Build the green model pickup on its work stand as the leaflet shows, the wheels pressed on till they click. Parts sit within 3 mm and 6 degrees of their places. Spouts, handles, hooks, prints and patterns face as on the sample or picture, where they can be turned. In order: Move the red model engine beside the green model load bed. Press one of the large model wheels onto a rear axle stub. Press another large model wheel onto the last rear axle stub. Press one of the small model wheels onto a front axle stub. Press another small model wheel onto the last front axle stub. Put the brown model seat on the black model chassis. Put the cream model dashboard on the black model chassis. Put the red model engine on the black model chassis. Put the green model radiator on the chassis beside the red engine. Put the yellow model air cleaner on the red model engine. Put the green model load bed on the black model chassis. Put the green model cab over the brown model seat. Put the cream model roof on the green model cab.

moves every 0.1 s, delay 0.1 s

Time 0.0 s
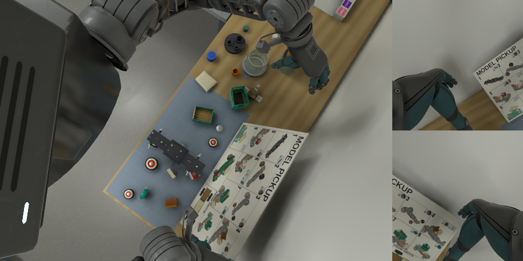C580 R513676205500600499583499444096t515488623i521606624m504606625r487607622e429645154 L567667315500600500417500556096t515512623i521394624m504394625r487393622e496671381

hold
L497504507500498500500
L491509517500495500500
L485515528500492500500
L482518535500489500500
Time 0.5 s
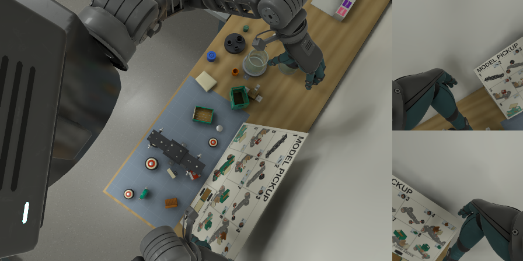C580 R513676205500600499583499444096t515488623i521606624m504606625r487607622e429645154 L563670322500600500413500550096t515512623i521394624m504394625r487393622e487674381

L481520539500488500500
L480521540500488500500
L480521540501488500500
L480521540501488500500
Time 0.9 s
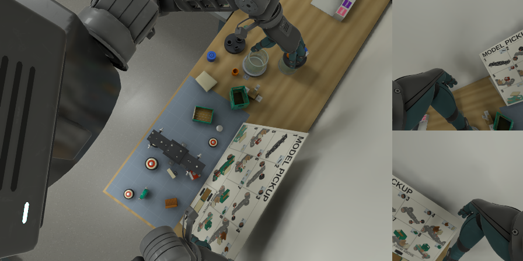C580 R513676205500600499583499444096t515488623i521606624m504606625r487607622e429645154 L555679338500600500406500534096t515512623i521394624m504394625r487393622e464679378

L480521540500489500500
L480521540500488501500
L480521540500488501500
L480521540500488500500
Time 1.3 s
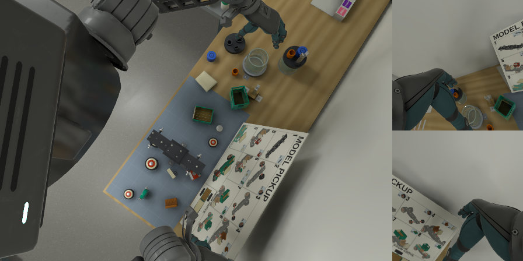C580 R513676205500600499583499444096t515488623i521606624m504606625r487607622e429645154 L548686353500600500402500519096t515512623i521394624m504394625r487393622e448680373

L480521540501488500500
L480521540501488500500
L481519538500489500500
L482519536500490500500e476491489
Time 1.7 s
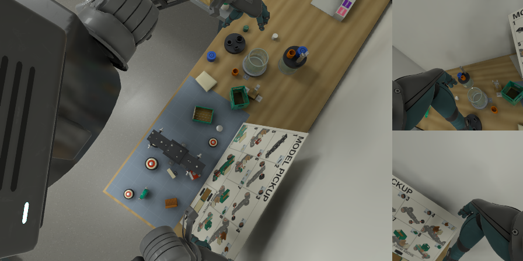C580 R513676205500600499583499444096t515488623i521606624m504606625r487607622e429645154 L538696372500600500400500500096t515512623i521394624m504394625r487393622e430677364

L485516530500491500500e478485499
L488512524500493500500e480481507
L493507515501495500500e487486507
L497503506
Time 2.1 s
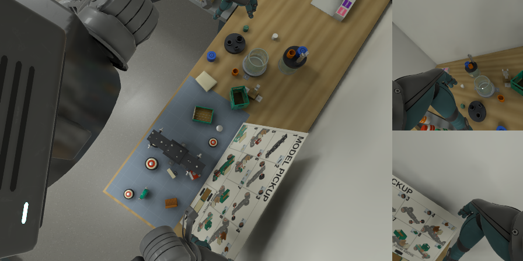C580 R513676205500600499583499444096t515488623i521606624m504606625r487607622e429645154 L533701383500600500400500490096t515512623i521394624m504394625r487393622e423672364

hold
L500500500
hold
B500502498
B500508493
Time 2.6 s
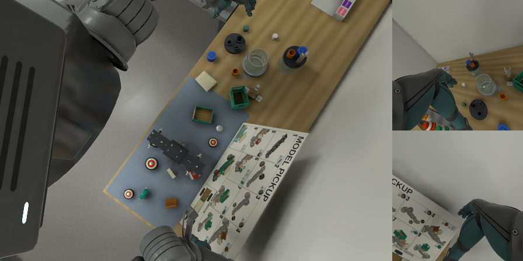C580 R513676205500600499583499444096t515488623i521606624m504606625r487607622e429645154 L532702383500600500401500489096t515512623i521394624m504394625r487393622e422671365

B500517485
B500526477
B500535469
B499543463
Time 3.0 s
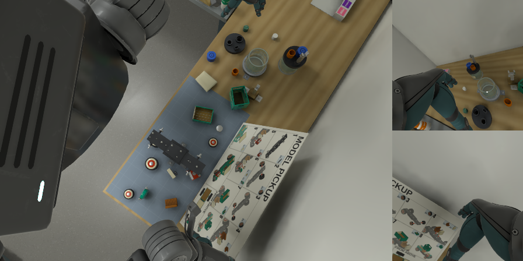C580 R513676207500600499580499440096t515488623i521606624m504606625r487607622e427645159 L542702384500600501400500494096t515512623i521394624m504394625r487393622e429671370

B497550457
B495555452
B493560448
B490565444
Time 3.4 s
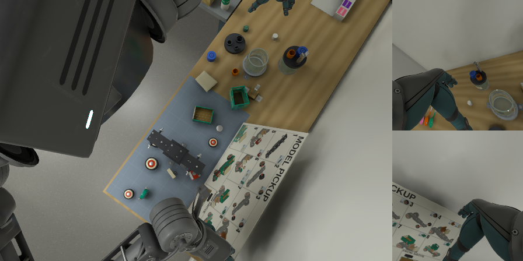C580 R514676215500600499571499430096t515488623i521606624m504606625r487607622e423645177 L566702387500600501400500507096t515512623i521394624m504394625r487393622e450671386

B487568442
B484569440
B480569440
B477567440
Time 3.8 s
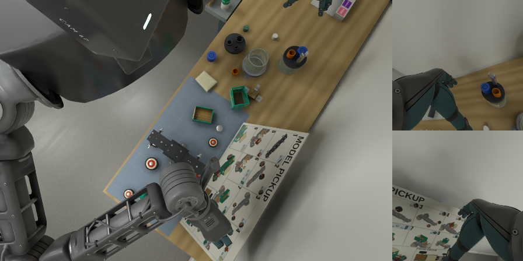C580 R514676228500600499558499419096t515488623i521606624m504606625r487607622e419645206 L595702388500600501403500524096t515512623i521394624m504394625r487393622e481671407

B475564441
B474560444
B473555448
B473549452
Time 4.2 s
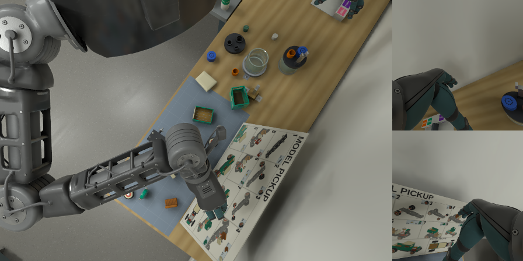C580 R512676245500600499543499410096t515488623i521606624m504606625r487607622e415645239 L619702389500600501409500541096t515512623i521394624m504394625r487393622e511671426

B475542457
B478535463
B481528469
B484521476
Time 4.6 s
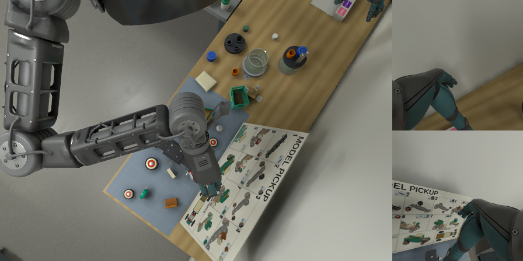C580 R510676258500600499532499405096t515488623i521606624m504606625r487607622e413645265 L634702387500600501414500551096t515512623i521394624m504394625r487393622e533671439

B489514484
B495507492
hold
hold
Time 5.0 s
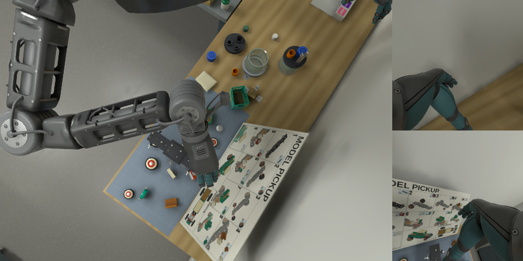C580 R509676262500600499528499404096t515488623i521606624m504606625r487607622e412645276 L638702387500600501416500555096t515512623i521394624m504394625r487393622e541671443

hold
hold
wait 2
Rm500498500
Ri498500500m500481499r500489501
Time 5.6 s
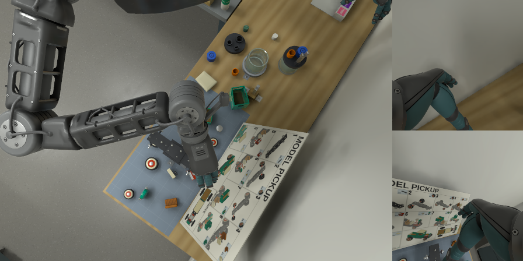C580 R509676262500600499528499404096t515488623i521606624m504606625r487607622e412645276 L638702387500600500416500555096t515512623i521394624m504394625r487393622e541671443

Ri496500500m500456485r500458494
Ri495500500m502444462r502436467
Ri496500500m502457456r503447447
Rm502480467r502475456
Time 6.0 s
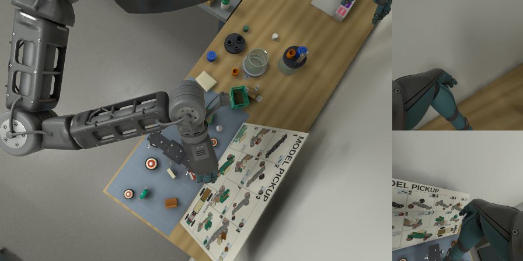C580 R509676262500600499528499404077t515488623i517605624m505554601r488552605e412645276 L638702387500600500416500555096t515512623i521394624m504394625r487393622e541671443

Rr501495477
Rm500498493r500499493
Rt500501501i500498501m500500495r500500494
R500503498501497500500t500512501i500483501r500501496
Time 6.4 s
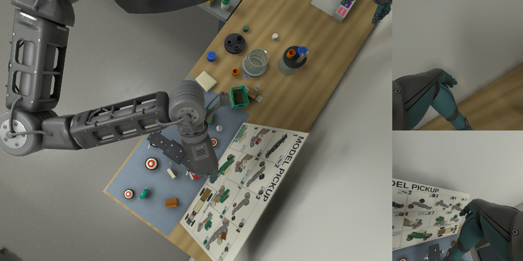C580 R509676262500600499528499404071t515488623i515605624m506543576r490539568e412645276 L638702387500600500416500555096t515512623i521394624m504394625r487393622e541671443

R500508496501492501500i500484501
R499513493502487501500t500514501i500487500
R500516491503484501500i500489500
R500517490504482501500t500505498i500494500
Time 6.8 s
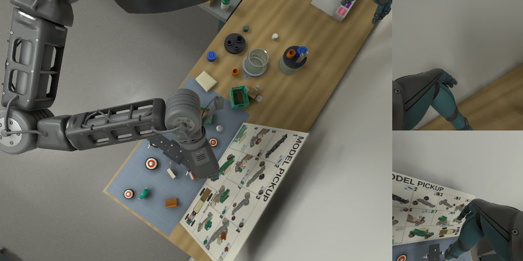C580 R509680260499600502541502409049t515502625i515589625m506544574r490540566e409645277 L638702387500600500416500555096t515512623i521394624m504394625r487393622e541671443

R500518490504482500500t500509499i500494500
R500519490504482500500t500505500i500495500
R500519490504482500500t501519499i501480497m500500498r500500498
R501518490504482500500t500505500i500495500m501500500r500500499
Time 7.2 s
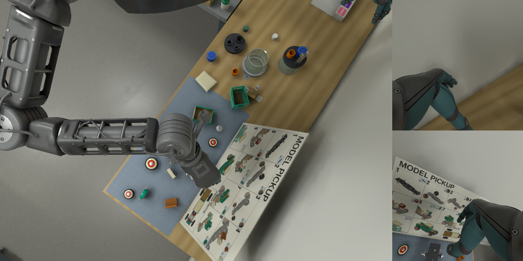C580 R509688256496600507564508423037t515509624i515580625m506544574r490540566e404646279 L638702387500600500416500555096t515512623i521394624m504394625r487393622e541671443

R500518490504482500500t501520497i501485497m500500498r500500498
R500518490505482500500t499495500i499511501m500500501r500500501
R500518490505482499500
R500518491504482499500
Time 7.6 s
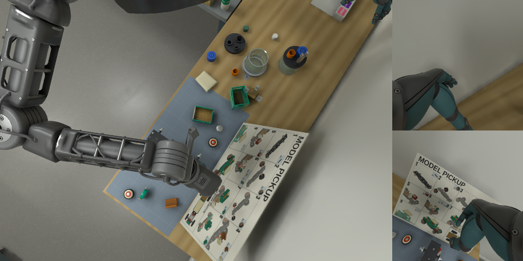C580 R509695252493599512582512444022t515521623i516572624m506544573r490540565e403646280 L638702387500600500416500555096t515512623i521394624m504394625r487393622e541671443

R500519491504482499500m500500501e505500498
R500519491505482498500
R500518490505482498500
R500519491505482498500
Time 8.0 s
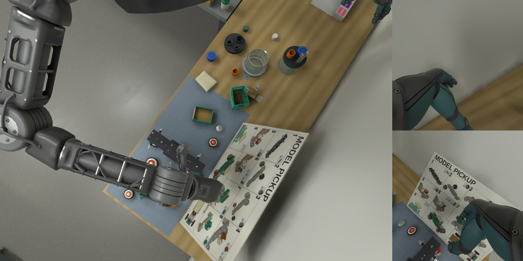C580 R509703248492598517594513468034t515513624i515580625m506544574r490540566e406647279 L638702387500600500416500555096t515512623i521394624m504394625r487393622e541671443

R500519491505482498500
R499519491505482498500
R500519492505482498500
R500519493505482498500
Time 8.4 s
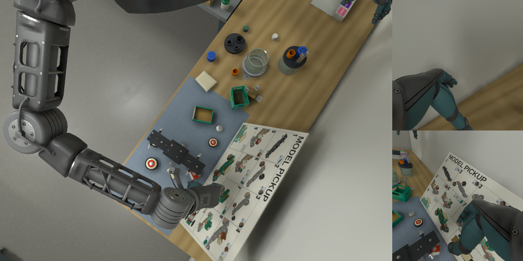C580 R509712244489597523599512498034t515513624i515580625m506544574r490540566e415651278 L638702387500600500416500555096t515512623i521394624m504394625r487393622e541671443

R499520493505482497500
R499520494505482497500
R498520497505482497500
R498519500505483497500
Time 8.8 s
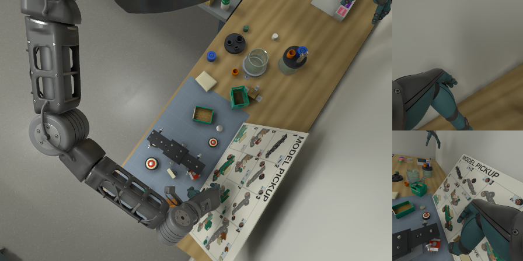C580 R508719242487595527597507522034t515513624i515580625m506544574r490540566e424654277 L638702387500600500416500555096t515512623i521394624m504394625r487393622e541671443

R497518503505484497500
R497516505504487497500
R497515506503491498500
R497511505
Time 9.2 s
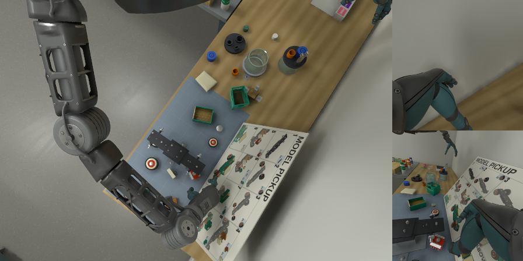C580 R507728244485594531590500543034t515513624i515580625m506544574r490540566e438657279 L638702387500600500416500555096t515512623i521394624m504394625r487393622e541671443

R499505502500498500500
hold
hold
R500501500
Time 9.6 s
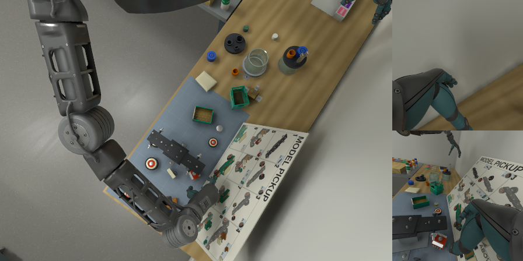C580 R507729244485594531589500545034t515513624i515580625m506544574r490540566e438657279 L638702387500600500416500555096t515512623i521394624m504394625r487393622e541671443

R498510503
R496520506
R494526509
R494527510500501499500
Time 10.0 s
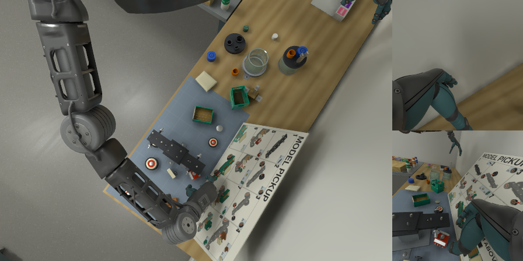C580 R506734246485594531589500545034t515513624i515580625m506544574r490540566e439659280 L638702387500600500416500555096t515512623i521394624m504394625r487393622e541671443

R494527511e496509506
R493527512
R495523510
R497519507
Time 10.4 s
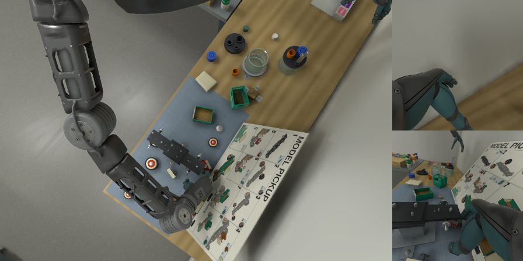C580 R503746251486594531590499544034t515513624i515580625m506544574r490540566e438663283 L638702387500600500416500555096t515512623i521394624m504394625r487393622e541671443

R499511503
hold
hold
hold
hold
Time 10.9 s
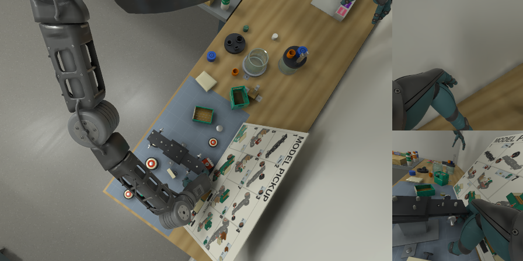C580 R503750252486594531590499544034t515513624i515580625m506544574r490540566e439665284 L638702387500600500416500555096t515512623i521394624m504394625r487393622e541671443

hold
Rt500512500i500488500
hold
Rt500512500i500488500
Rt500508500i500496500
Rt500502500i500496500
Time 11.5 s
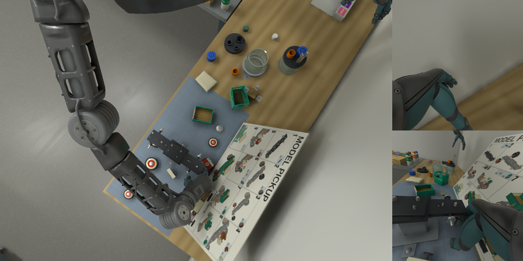C580 R503750252486594531590499544018t515524624i515569625m506544574r490540566e439665284 L638702387500600500416500555096t515512623i521394624m504394625r487393622e541671443

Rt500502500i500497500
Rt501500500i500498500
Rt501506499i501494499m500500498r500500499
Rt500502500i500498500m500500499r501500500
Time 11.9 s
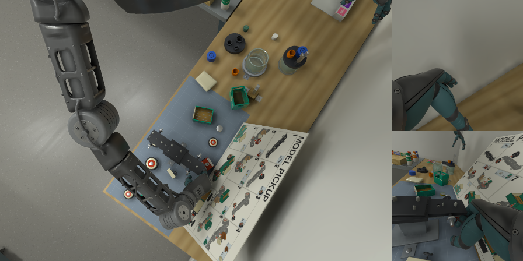C580 R503750252486594531590499544012t515528624i516565625m506543574r490540566e439665284 L638702387500600500416500555096t515512623i521394624m504394625r487393622e541671443

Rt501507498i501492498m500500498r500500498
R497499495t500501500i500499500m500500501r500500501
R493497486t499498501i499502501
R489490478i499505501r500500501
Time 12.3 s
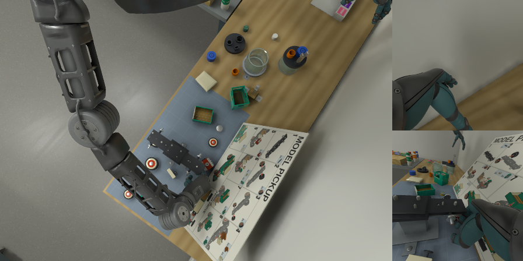C580 R502749250486594531590499544005t516532623i516560624m506543573r490540565e440665284 L638702387500600500416500555096t515512623i521394624m504394625r487393622e541671443

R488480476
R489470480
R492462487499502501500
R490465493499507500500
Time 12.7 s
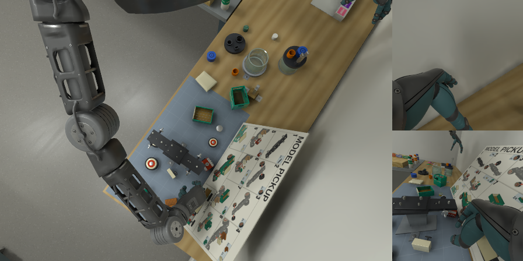C580 R497740242486594531590499544011t515528625i515564625m506544574r490540566e440661281 L638702387500600500416500555096t515512623i521394624m504394625r487393622e541671443

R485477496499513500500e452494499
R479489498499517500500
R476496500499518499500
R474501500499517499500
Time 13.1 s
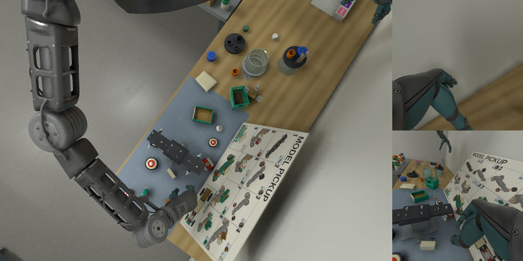C580 R489731240493595531598500522011t515528625i515564625m506544574r490540566e416658282 L638702387500600500416500555096t515512623i521394624m504394625r487393622e541671443

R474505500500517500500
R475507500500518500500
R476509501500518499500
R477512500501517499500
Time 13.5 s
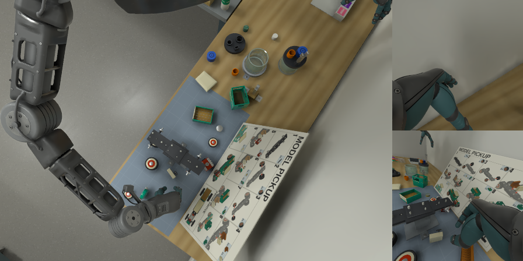C580 R479733240501595531600500496011t515528625i515564625m506544574r490540566e401659288 L638702387500600500416500555096t515512623i521394624m504394625r487393622e541671443

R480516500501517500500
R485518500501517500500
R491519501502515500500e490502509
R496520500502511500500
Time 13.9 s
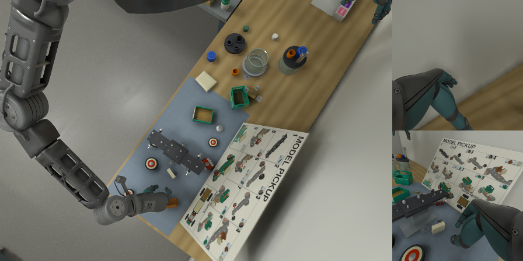C580 R473740240509594532597500475011t515528625i515564625m506544574r490540566e395660292 L638702387500600500416500555096t515512623i521394624m504394625r487393622e541671443

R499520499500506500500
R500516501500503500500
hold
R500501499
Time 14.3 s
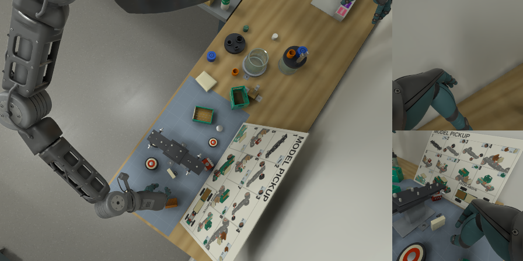C580 R472747240511594532594500467011t515528625i515564625m506544574r490540566e395662294 L638702387500600500416500555096t515512623i521394624m504394625r487393622e541671443

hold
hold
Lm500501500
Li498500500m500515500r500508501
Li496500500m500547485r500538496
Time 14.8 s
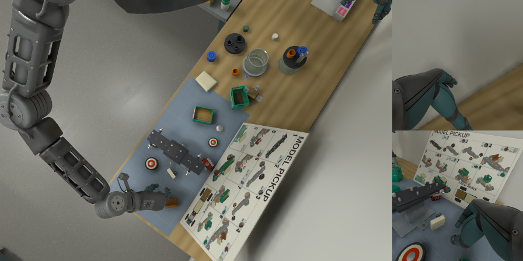C580 R472747240511594532594500467011t515528625i515564625m506544574r490540566e396663294 L638702387500600500416500555096t515512623i521394624m504394625r487393622e541671443

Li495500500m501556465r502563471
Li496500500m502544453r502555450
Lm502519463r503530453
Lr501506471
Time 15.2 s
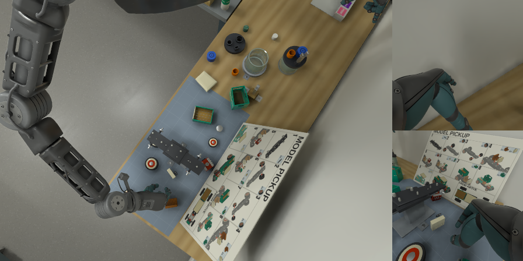C580 R472747240511594532594500467011t515528625i515564625m506544574r490540566e396663294 L638702387500600500416500555074t515512623i516395624m505451594r489454596e541671443

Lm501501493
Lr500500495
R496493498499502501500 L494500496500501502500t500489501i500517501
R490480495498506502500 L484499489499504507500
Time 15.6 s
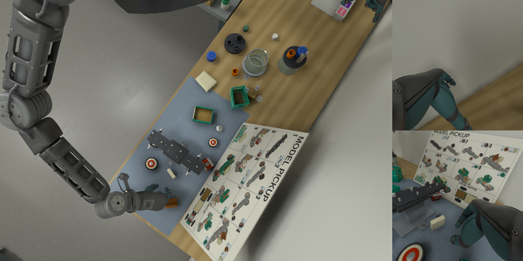C580 R472747240511594532594500467011t515528625i515564625m506544574r490540566e396663294 L638702387500600500416500555072t515512623i515395624m506456574r490460568e541671443

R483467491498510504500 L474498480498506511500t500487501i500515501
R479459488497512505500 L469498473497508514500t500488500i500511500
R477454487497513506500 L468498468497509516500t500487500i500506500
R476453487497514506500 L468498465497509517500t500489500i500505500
